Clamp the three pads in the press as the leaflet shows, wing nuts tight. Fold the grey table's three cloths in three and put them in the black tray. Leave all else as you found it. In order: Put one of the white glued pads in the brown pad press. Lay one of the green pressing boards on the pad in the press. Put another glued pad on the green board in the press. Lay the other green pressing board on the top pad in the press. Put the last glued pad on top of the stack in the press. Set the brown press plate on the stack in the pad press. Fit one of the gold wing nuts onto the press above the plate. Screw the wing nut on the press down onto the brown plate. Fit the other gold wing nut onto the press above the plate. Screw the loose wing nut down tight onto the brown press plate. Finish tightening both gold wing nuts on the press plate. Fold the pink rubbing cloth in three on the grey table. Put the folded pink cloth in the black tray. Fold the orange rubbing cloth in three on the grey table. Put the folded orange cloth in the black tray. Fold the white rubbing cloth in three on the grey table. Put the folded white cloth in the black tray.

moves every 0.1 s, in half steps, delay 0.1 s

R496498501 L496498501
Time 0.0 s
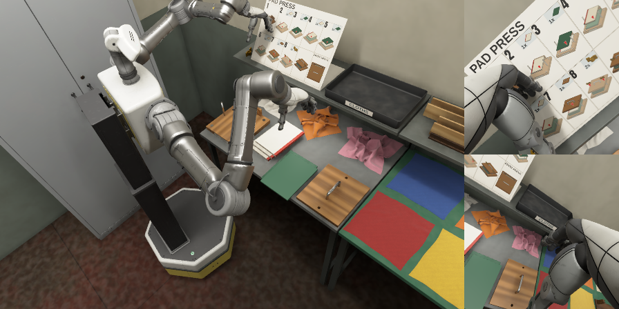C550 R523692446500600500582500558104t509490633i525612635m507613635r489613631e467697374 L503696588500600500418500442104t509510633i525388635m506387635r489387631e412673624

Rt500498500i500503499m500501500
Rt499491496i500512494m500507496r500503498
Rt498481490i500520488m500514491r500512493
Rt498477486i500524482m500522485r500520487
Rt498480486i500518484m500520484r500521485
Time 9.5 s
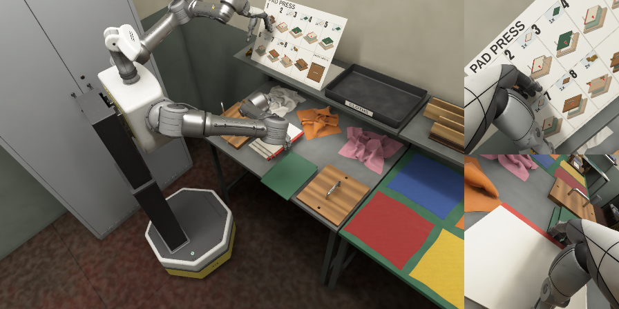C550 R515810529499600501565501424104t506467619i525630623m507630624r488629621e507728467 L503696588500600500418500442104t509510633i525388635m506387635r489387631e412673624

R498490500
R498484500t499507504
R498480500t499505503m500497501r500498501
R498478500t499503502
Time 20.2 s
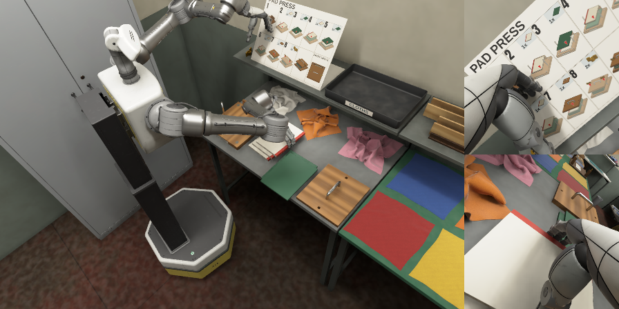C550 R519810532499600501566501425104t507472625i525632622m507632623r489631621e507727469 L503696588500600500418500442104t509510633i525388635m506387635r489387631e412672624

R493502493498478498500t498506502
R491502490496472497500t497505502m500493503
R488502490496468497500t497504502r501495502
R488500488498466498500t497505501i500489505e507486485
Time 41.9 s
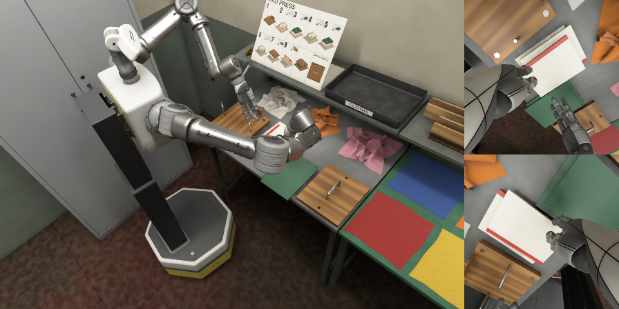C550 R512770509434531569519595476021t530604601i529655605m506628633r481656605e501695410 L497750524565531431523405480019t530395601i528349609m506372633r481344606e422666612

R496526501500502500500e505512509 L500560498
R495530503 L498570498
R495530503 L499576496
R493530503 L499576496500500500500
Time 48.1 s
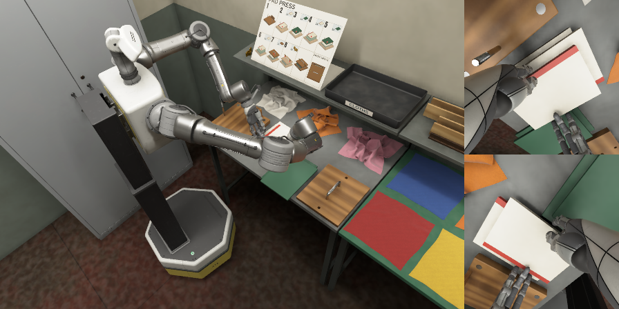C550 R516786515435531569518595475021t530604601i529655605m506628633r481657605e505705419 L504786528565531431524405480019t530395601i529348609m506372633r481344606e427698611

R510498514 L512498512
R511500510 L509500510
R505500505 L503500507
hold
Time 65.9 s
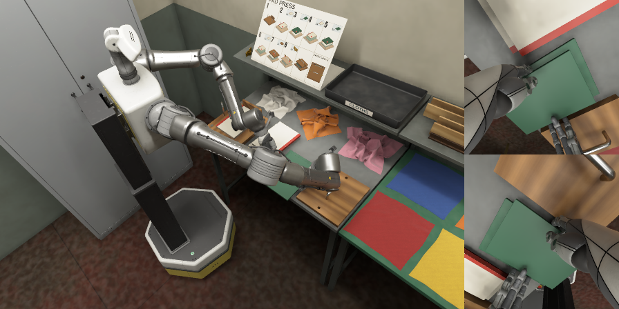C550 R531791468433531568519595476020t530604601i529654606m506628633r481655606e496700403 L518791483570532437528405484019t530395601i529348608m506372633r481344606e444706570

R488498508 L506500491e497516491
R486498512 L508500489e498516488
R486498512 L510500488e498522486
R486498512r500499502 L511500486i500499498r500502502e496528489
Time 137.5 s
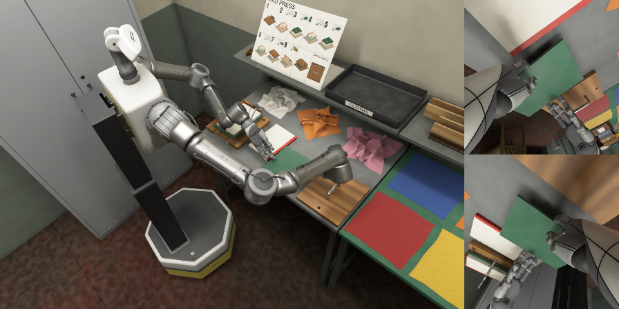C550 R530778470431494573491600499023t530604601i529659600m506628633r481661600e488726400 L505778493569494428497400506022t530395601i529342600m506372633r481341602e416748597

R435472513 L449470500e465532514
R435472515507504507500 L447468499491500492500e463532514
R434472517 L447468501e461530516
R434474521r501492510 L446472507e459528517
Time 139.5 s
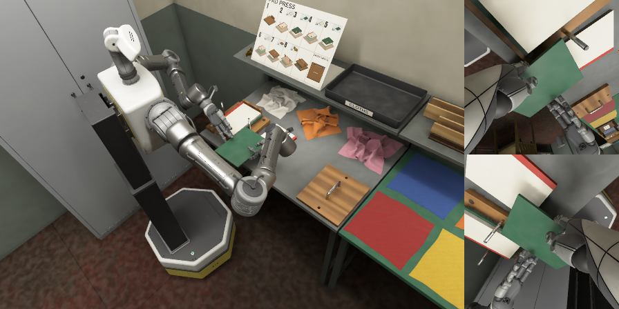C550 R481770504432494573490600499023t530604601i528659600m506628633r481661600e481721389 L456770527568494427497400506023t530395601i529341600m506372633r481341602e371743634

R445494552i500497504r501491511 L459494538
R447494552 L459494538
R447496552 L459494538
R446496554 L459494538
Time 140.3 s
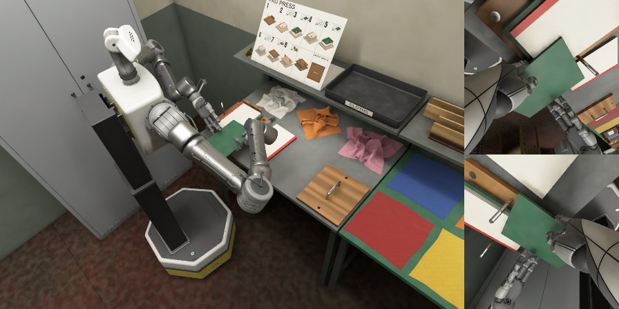C550 R467770518431497572493600497023t530604601i528659600m506628633r481660601e485727396 L443771540568498427500400503023t530395601i529341600m506372633r481342603e354731642

Lr500502502
L500500500
Rr500501499
hold
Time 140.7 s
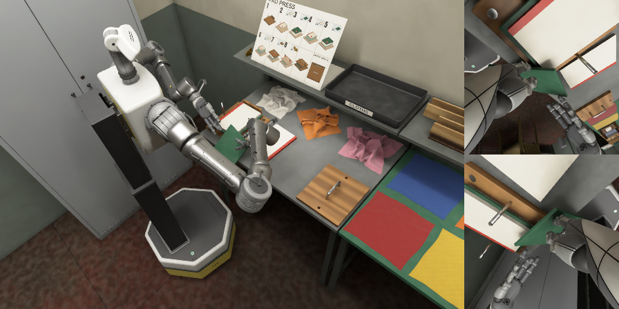C550 R468770517432494573491600499021t530604601i528655604m506628633r481656605e484727395 L444771540568494427498400506021t530395601i529345604m506372633r481346609e353733642

hold
hold
hold
hold
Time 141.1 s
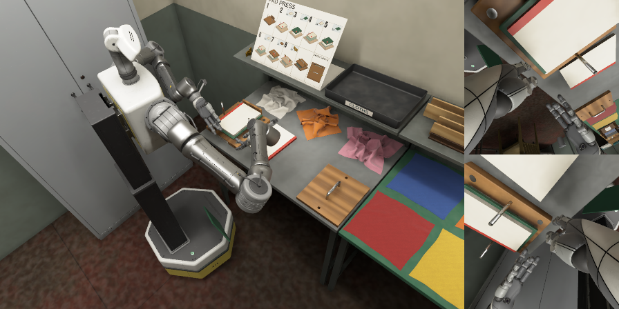C550 R468770517432494573490600499021t530604601i528655604m506628633r481656605e484727395 L444771539568494427497400506021t530395601i529345604m506372633r481346609e353734641

hold
hold
hold
hold
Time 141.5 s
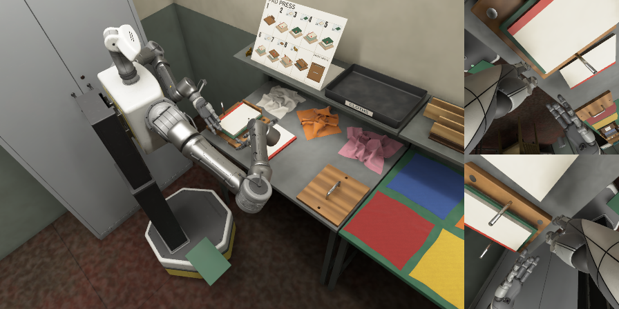C550 R468770517432494573490600499021t530604601i528655604m506628633r481656605e484727395 L444771539568494427497400506021t530395601i529345604m506372633r481346609e353734641

hold
hold
hold
hold
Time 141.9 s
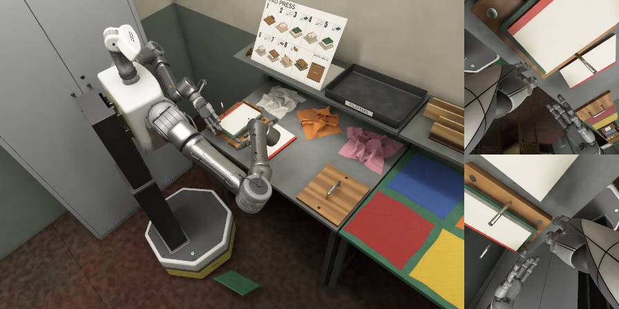C550 R468770517432494573490600499021t530604601i528655604m506628633r481656605e484727395 L444771539568494427497400506021t530395601i529345604m506372633r481346609e353734641

hold
hold
hold
hold
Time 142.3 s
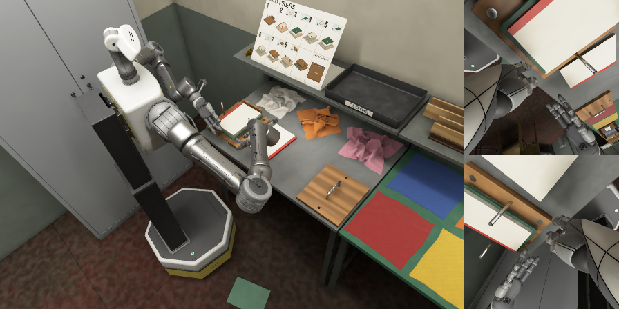C550 R468770517432494573490600499021t530604601i528655604m506628633r481656605e484727395 L444770539568494427497400506021t530395601i529345604m506372633r481346609e353734641

hold
B498497498
B493492495
B486486491
B480481487
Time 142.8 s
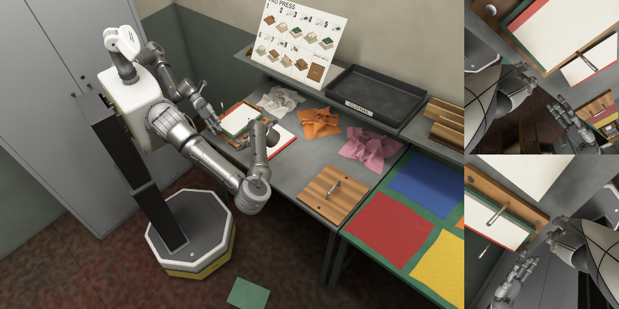C550 R468770513433494574490600499021t530604601i528655604m506628633r481656605e482727389 L444771536567493426497400507021t530395601i529345604m506372633r481346609e354734638

B475475483
R499498496 B469469480
B464464477
B460460474
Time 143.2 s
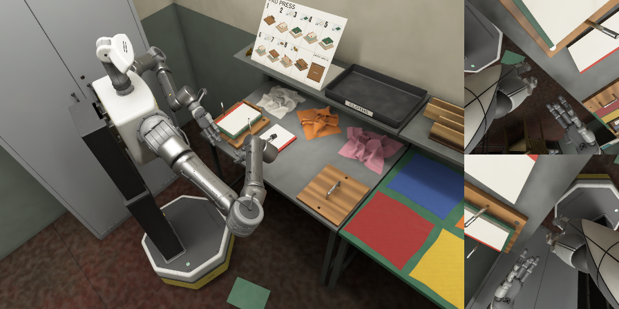C550 R466770490437494577490600500021t530604601i528655604m506628633r481656605e473727366 L443771514563493423498400506021t530395601i529345604m506372633r481346609e359734621

B456457471
B453454469
B450451467
B448449466
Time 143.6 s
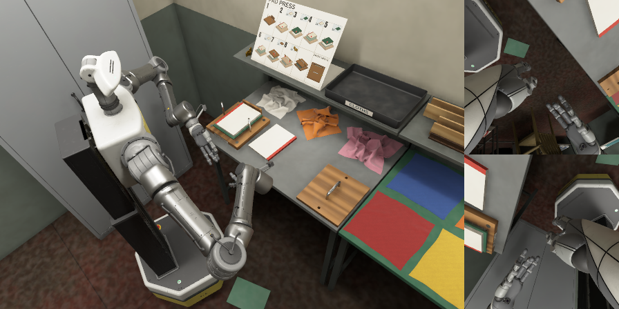C550 R460770454444494583490600501021t530604601i528655604m506628633r481656605e456727331 L439770480556494418498400507021t530395601i529345604m506372633r481346609e366734595

B447448465
B447448465
B447448465
B448450466
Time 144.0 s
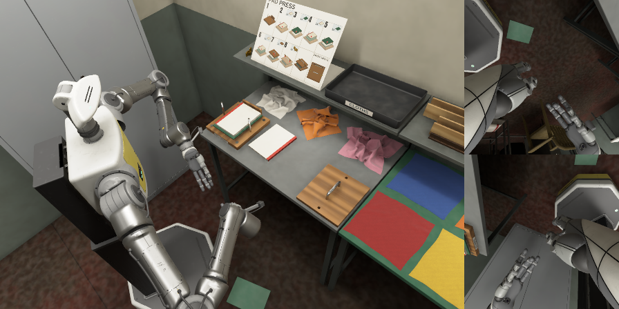C550 R449770414453494588491600502021t530604601i528655604m506628633r481656605e434727292 L432771442548494412499400507021t530395601i529345604m506372633r481346609e370734564

B450452467
B453454469
B456456471
B460460474
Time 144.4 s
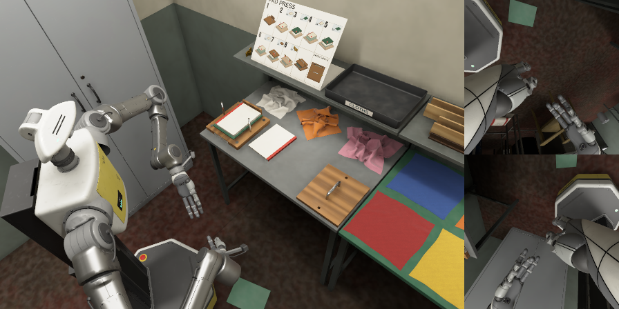C550 R436770380461494592491600503021t530604601i528655604m506628633r481656605e410727260 L421770409540494408499400507021t530395601i529345604m506372633r481346609e371734536

B465465477
B470470480
B475475483
B480480487
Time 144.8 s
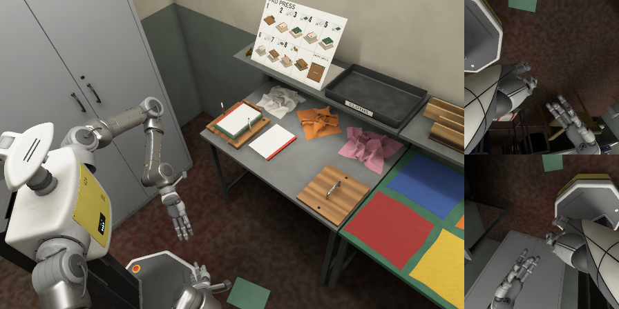C550 R426770358466494594491600503021t530604601i528655604m506628633r481656605e393727240 L413770388534494406500400507021t530395601i529345604m506372633r481346609e370734518

B486486491
B493493496
hold
hold
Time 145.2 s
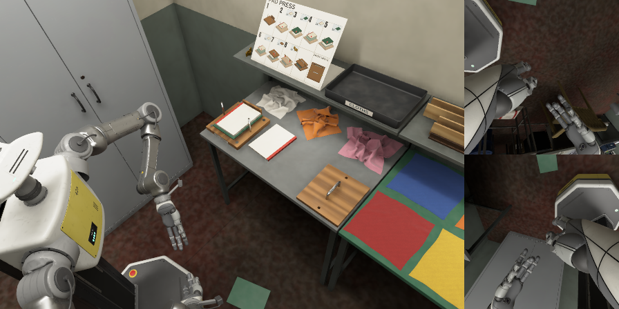C550 R423770351468494595491600503021t530604601i528655604m506628633r481656605e388727234 L410770382532494406500400507021t530395601i529345604m506372633r481346609e370733512

hold
hold
hold
L513502508506506499500
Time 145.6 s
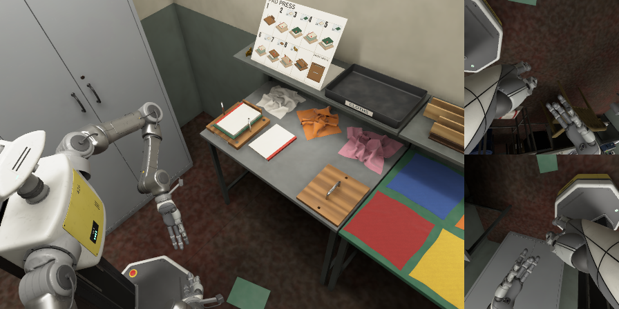C550 R423770352468494594491600503021t530604601i528655604m506628633r481656605e387727234 L410770382532494406500400507021t530395601i529345604m506372633r481346609e370734512

L534506518510514500500
L550508527514522498500
L558510528518524499500
L564508531520526499500
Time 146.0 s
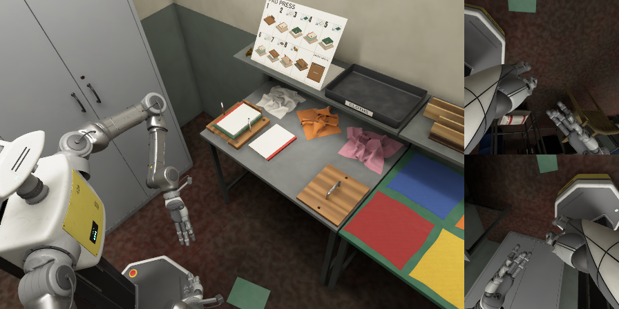C550 R423770352468494594491600503021t530604601i528655604m506628633r481656605e388727234 L419773387520502402500400498021t530395601i529345604m506372633r482346609e383714512

L567508534522528500500
L569508534525530498500
L571510534525530498500
L573510535525530498500e586370377
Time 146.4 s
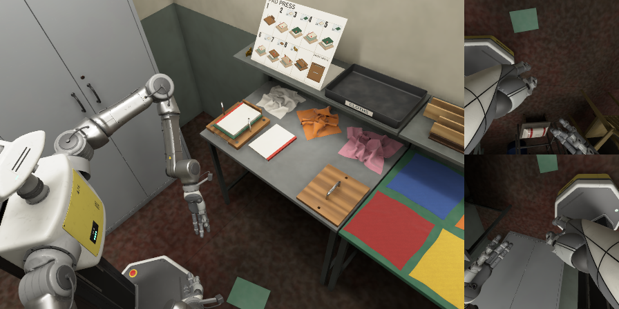C550 R423770352468494594491600503021t530604601i528655604m506628633r481656605e387727234 L432776393500516401497401484021t530395601i529345604m506372633r482346609e402682497

L571510534525530498500e566406385
L567510534525530498500e555438392
L566510531525530498500e544464406
L560510528523528498500e535486423
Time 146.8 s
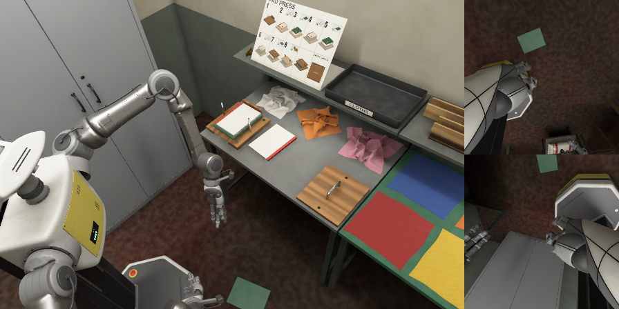C550 R423770352468494594491600503021t530604601i528655604m506628633r481656605e387727234 L446779400481532407491405469021t530395601i529345604m506372633r482346609e413668476

L553510525518524499500e529502438
L547508522516522499500e522510453
L541506521514520498500e518516465
L534506518512516498500e515518472
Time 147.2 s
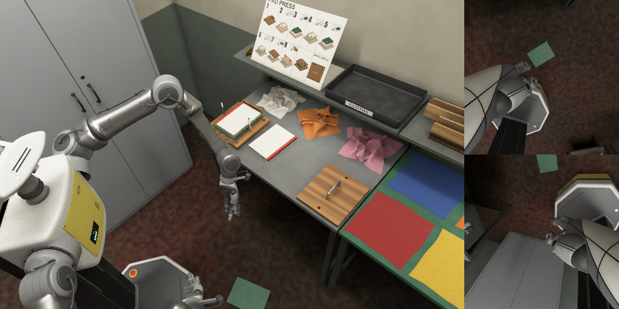C550 R423770352468494594491600503021t530604601i528655604m506628633r481656605e387727234 L456781406467543416485410459021t530395601i529345604m506372633r482346609e418669466

L526504513508512499500e512518478
L513502506504506499500e509514485
R498498502 L504500503502502498500e503508496
hold
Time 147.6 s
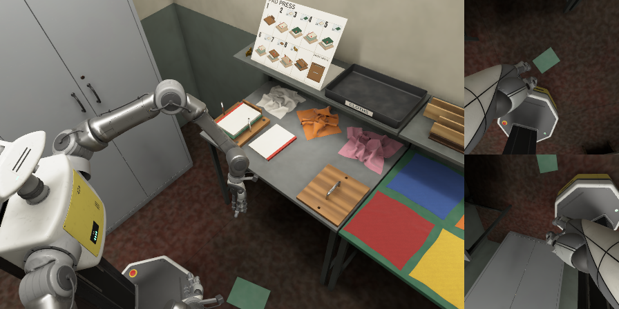C550 R423770352468494594491600503021t530604601i528655604m506628633r481656605e387727234 L460782407462547420482412456021t530395601i529345604m506372633r482346609e419671464

hold
hold
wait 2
R504500503501500496500
R512500504500500490500
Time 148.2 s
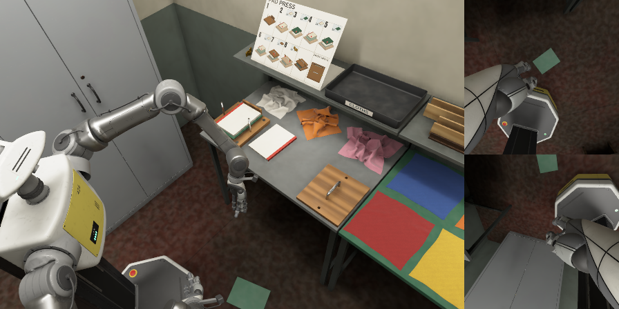C550 R424770352468494594492600504021t530604601i528655604m506628633r481656605e387727234 L460782407462547420482412456021t530395601i529345604m506372633r482346609e419671464

R521502506499500482500
R529502507500500476500
R539502507499500467500e515502509
R549500508498500461500e519500509
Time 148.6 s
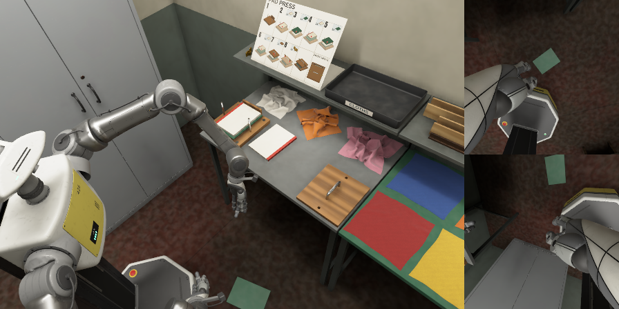C550 R430771353467500594509600504021t530604601i528655604m506628633r481656605e389728235 L460782407462547420482412456021t530395601i529345604m506372633r482346609e419671464

R559496512500498453500e522502512
R564490515501496445500e520506512
R570484516500496439500e522506514
R574476519499494433500e524504514
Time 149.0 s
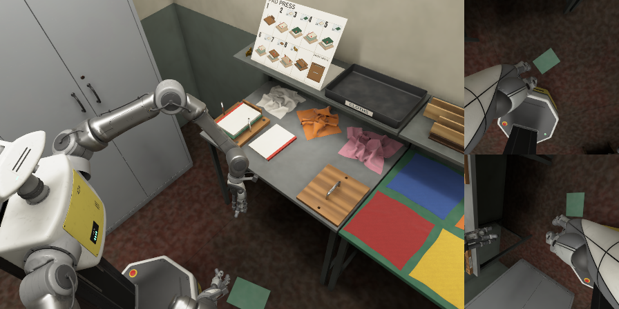C550 R444770355466512593544589505021t530604601i528655604m506628633r481656605e393728237 L460782407462547420482412456021t530395601i529345604m506372633r482346609e419671464

R573466524500490425500e528504517
R572454528499486419500e529504519
R567442534498484415500e531506521
R558434540497482408500e531506521
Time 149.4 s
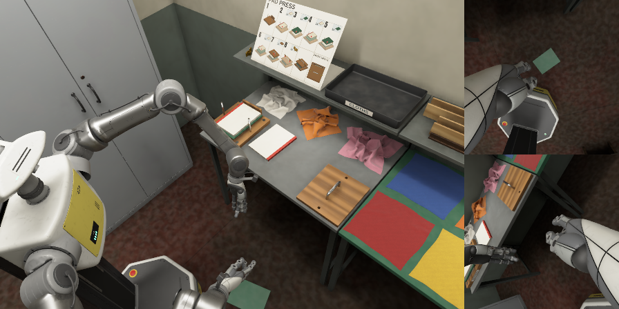C550 R459763360468532589585552512021t530604601i528655604m506628633r481656605e399728241 L460782407462547420482412456021t530395601i529345604m506372633r482346609e419671464

R545426546498476404500e534504524
R530418552497472400500e534504526
R514416559495468396500e536504528
R493418564494464393500e537502531
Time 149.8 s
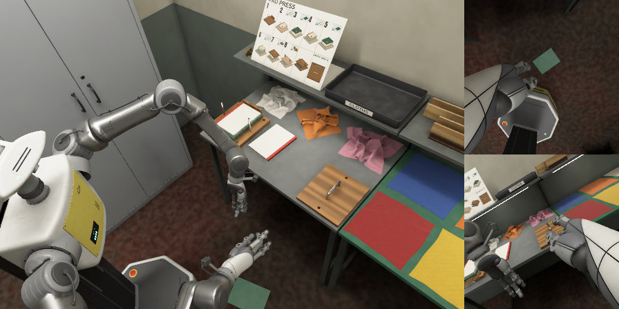C550 R467748370481553583594486530021t530604601i528655604m506628633r481656605e406728245 L460782407462547420482412456021t530395601i529345604m506372633r482346609e419671464

R474424569492460391500e539500531
R454434569490456391500e539498531
R438448569488452390500e541494533
R424464566486450390500
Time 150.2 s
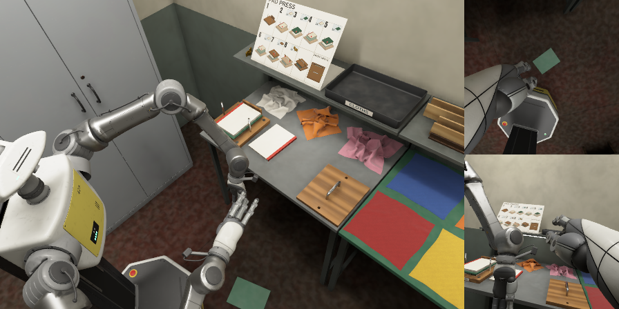C550 R461735384505565576546431556021t530604601i528655604m506628633r481656605e414727251 L460782407462547420482412456021t530395601i529345604m506372633r482346609e419671464

R414486563482446389500
R410506554480444391500e539486535
R411526544479442393500
R415546534477442397500e537484535
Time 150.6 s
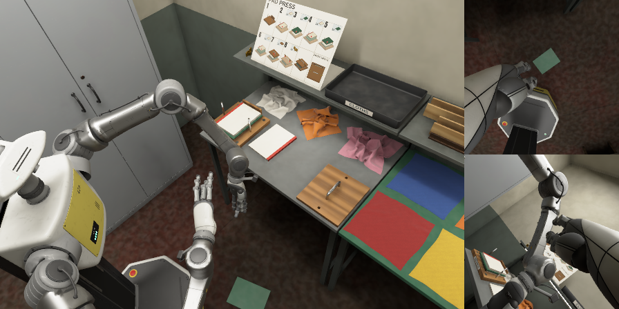C550 R445735394529562573464436568021t530604601i528655604m506628633r481656605e421724258 L460782407462547420482412456021t530395601i529345604m506372633r482346609e419671464

R425560524474442400500e537480535
R439574512472442404500e536478539
R455584503469444408500e532480536
R471588493468446413500e532478538
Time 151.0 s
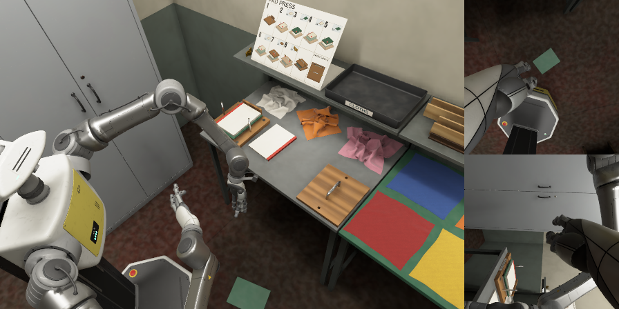C550 R433750398540550577413493549021t530604601i528655604m506628633r481656605e428720264 L460782407462547420482412456021t530395601i529345604m506372633r482346609e419671464

R488588486465448417500e531478534
R503584480465450421500e529478533
R516576476466456427500e525478531
R527568474467460434500e524476528
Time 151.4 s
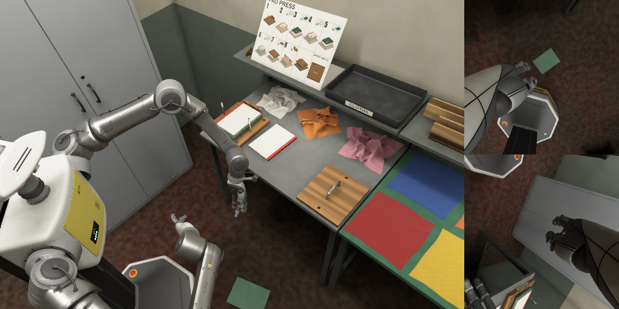C550 R433765395540544580414547517021t530604601i528655604m506628633r481656605e432717268 L460782407462547420482412456021t530395601i529345604m506372633r482346609e419671464

R535558473468464440500e522478528
R541548472469468446500e519480530
R543538475470472452500e516486523
R542530479473476457500e515488521
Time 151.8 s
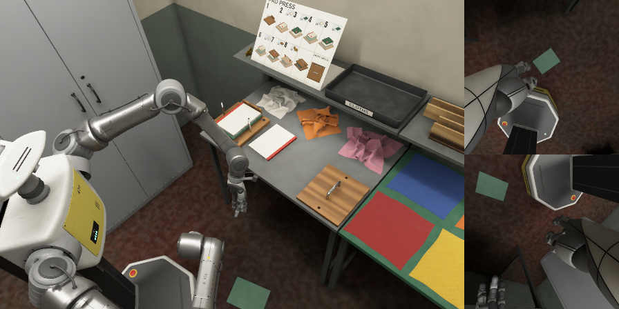C550 R442778388538545581445582481021t530604601i528655604m506628633r481656605e436712274 L460782407462547420482412456021t530395601i529345604m506372633r482346609e419671464

R538522482478482464500e513486518
R533516485481486468500
R526510488484488475500
R520506491489492484500
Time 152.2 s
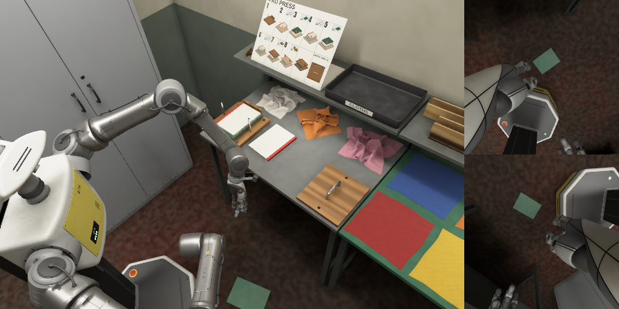C550 R449782385539546580469588464021t530604601i528655604m506628633r481656605e438709277 L460782407462547420482412456021t530395601i529345604m506372633r482346609e419671464

R511502494493496491500
hold
R498498500
hold
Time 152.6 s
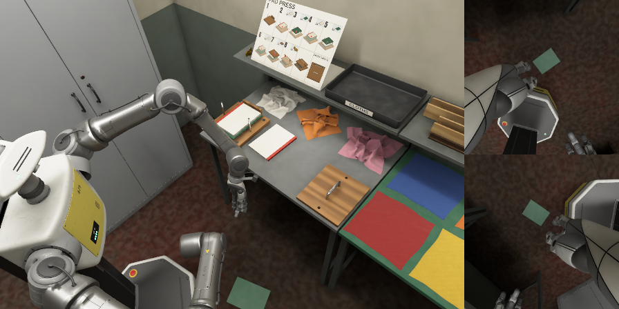C550 R451783384539547579474588461021t530604601i528655604m506628633r481656605e438708277 L460782407462547420482412456021t530395601i529345604m506372633r482346609e419671464

hold
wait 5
L496498499e498526522
Le492544545
R498498502 Le489554553
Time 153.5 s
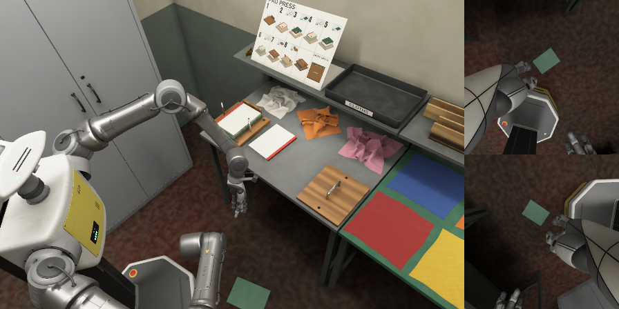C550 R451783384539547579474588461021t530604601i528655604m506628633r481656605e438708277 L460782407462547420482412456021t530395601i529345604m506372633r482346609e418674469

Le488556549
Le486560546
Le484564544
Le486564536
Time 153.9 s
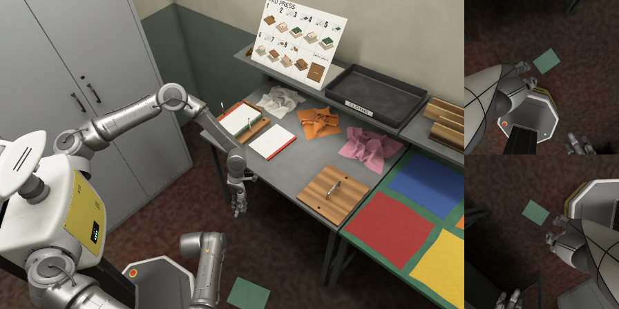C550 R451783384539547579474588461021t530604601i528655604m506628633r481656605e438708277 L460782407463548420482412456021t530395601i529345604m506372633r482346609e416682476

Le486568532
Le485574528
Le484576524
L498500502e483572519
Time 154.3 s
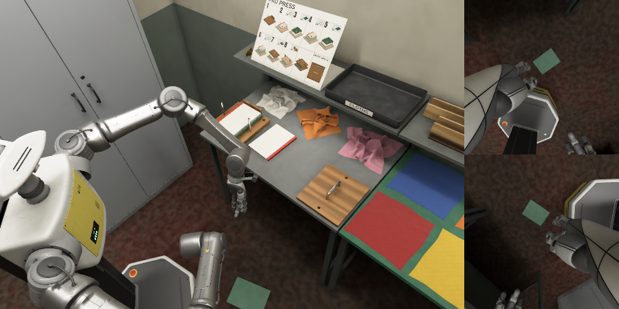C550 R451783384539547579474588461021t530604601i528655604m506628633r481656605e438708277 L460782407463548420482412456021t530395601i529345604m506372633r482346609e411698486

Le488548510
hold
hold
hold
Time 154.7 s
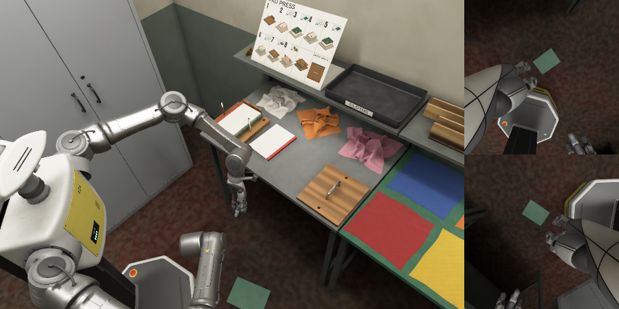C550 R451783384539547579474588461021t530604601i528655604m506628633r481656605e438708277 L460782407462547420482412456021t530395601i529345604m506372633r482346609e410703487

L498500500
R498504502 L498504500
R498512502e501516504 L498510500e503516494
R496518499e502524502 L498518500e503524494
R496524499e500530502 L498524500e503532496
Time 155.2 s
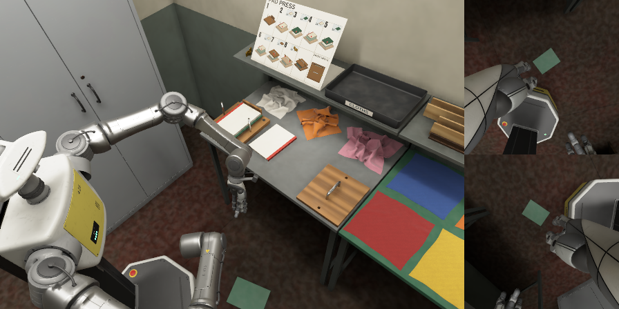C550 R451785384539547579474588461021t530604601i528655604m506628633r481656605e438711277 L460784407462547420482412456021t530395601i529345604m506372633r482346609e410705487

R498530500e500534502 L498530500e503538496
R498538500e502542502 L496538499e503544496
R498544500e502548502 L496544499e503552496
R498548500e502552502 L498548500e503554496
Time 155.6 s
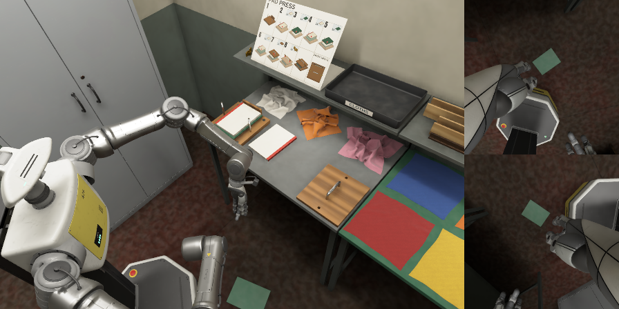C550 R451792384539547579474588461021t530604601i528655604m506628633r481656605e438719277 L460792407462547420482412456021t530395601i529345604m506372633r482346609e410714487

R498554500e499556504 L498554500e503558494
R498558500e499558504 L498556500e503560492
R498552500e499554504 L498552500e503556494
R498546500e502548502 L498546500e503552496
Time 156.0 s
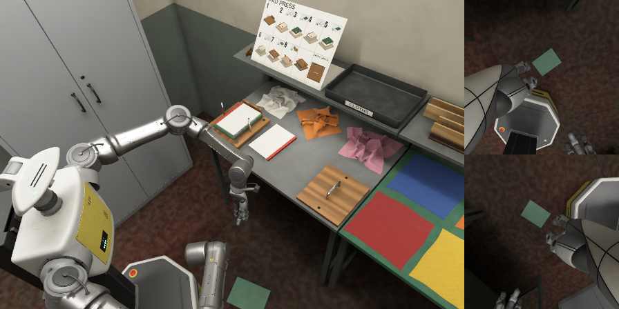C550 R451803384539547579474588461021t530604601i528655604m506628633r481656605e438730277 L460803407462547420482412456021t530395601i529345604m506372633r482346609e410725487

R498544500e502548502 L498544500e503550496
R498544500e502550502 L498544502e503550496
R498548500e501552504 L498548500e503554496
R498548502e501550504 L498546500e503554496
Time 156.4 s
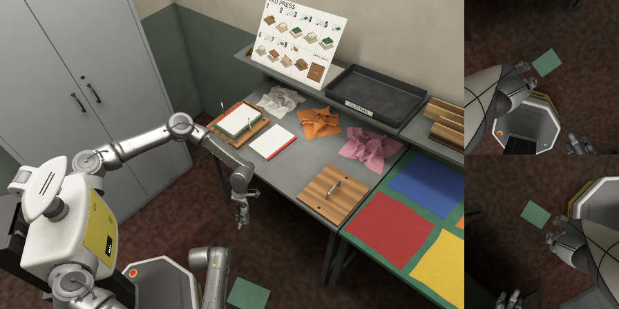C550 R451813384539547579474588461021t530604601i528655604m506628633r481656605e438740277 L460813407462547420482412456021t530395601i529345604m506372633r482346609e410735487

R498548502e501550504 L498546500e503554496
R496546499e500550502 L498546502e503552496
R496542499e500548502 L498544500e503550496
R498544500e500548502 L498544500e503550496
